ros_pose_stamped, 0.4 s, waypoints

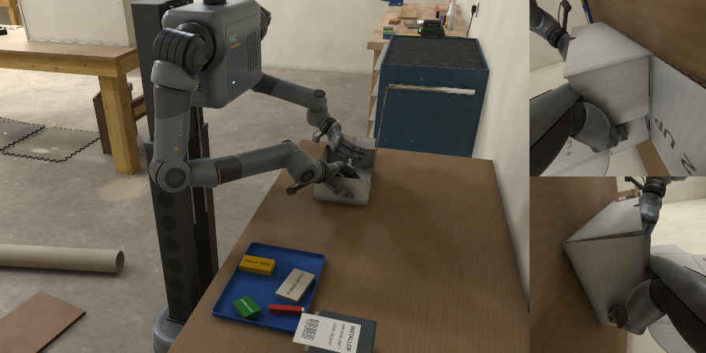R 431 66 38, 69 20 -70, -11 98 17, 14, tips 16 34 122, 25 64 124, 6 63 124, -14 62 121. L 406 297 52, 90 7 -42, -8 100 0, 0, tips 17 -38 123, 24 -51 125, 6 -51 124, -13 -50 120. Base. Camera 660 -1161 741, -34 82 -47, 93 37 -2
right_pose: {position: {x: 0.4308, y: 0.0663, z: 0.0384}, orientation: {x: -0.018, y: 0.921, z: 0.100, w: 0.377}}
right_gripper: {position: 0.0136}
right_thumb: {thumb_x: 0.0158, thumb_y: 0.0336, thumb_z: 0.1219}
right_index: {index_x: 0.0251, index_y: 0.0640, index_z: 0.1241}
right_middle: {middle_x: 0.0056, middle_y: 0.0634, middle_z: 0.1240}
right_ring: {ring_x: -0.0139, ring_y: 0.0622, ring_z: 0.1207}
left_pose: {position: {x: 0.4058, y: 0.2967, z: 0.0515}, orientation: {x: -0.034, y: 0.842, z: 0.020, w: 0.538}}
left_gripper: {position: 0.0000}
left_thumb: {thumb_x: 0.0168, thumb_y: -0.0375, thumb_z: 0.1233}
left_index: {index_x: 0.0238, index_y: -0.0508, index_z: 0.1248}
left_middle: {middle_x: 0.0056, middle_y: -0.0513, middle_z: 0.1244}
left_ring: {ring_x: -0.0129, ring_y: -0.0501, ring_z: 0.1197}
base: {forward: 0.0000, left: 0.0000, turn_left: 0.000}

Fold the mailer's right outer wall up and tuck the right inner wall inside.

right_pose: {position: {x: 0.4334, y: 0.0652, z: 0.0324}, orientation: {x: -0.017, y: 0.921, z: 0.103, w: 0.376}}
right_gripper: {position: 0.0000}
right_thumb: {thumb_x: 0.0211, thumb_y: 0.0599, thumb_z: 0.1109}
right_index: {index_x: 0.0233, index_y: 0.0473, index_z: 0.1182}
right_middle: {middle_x: 0.0056, middle_y: 0.0540, middle_z: 0.1203}
right_ring: {ring_x: -0.0140, ring_y: 0.0571, ring_z: 0.1191}
left_pose: {position: {x: 0.4070, y: 0.2963, z: 0.0481}, orientation: {x: -0.032, y: 0.837, z: 0.018, w: 0.547}}
left_thumb: {thumb_x: 0.0218, thumb_y: -0.0688, thumb_z: 0.1076}
left_index: {index_x: 0.0218, index_y: -0.0269, index_z: 0.1119}
left_middle: {middle_x: 0.0056, middle_y: -0.0481, middle_z: 0.1221}
left_ring: {ring_x: -0.0128, ring_y: -0.0459, ring_z: 0.1176}
base: {forward: 0.0001, left: 0.0000, turn_left: 0.000}
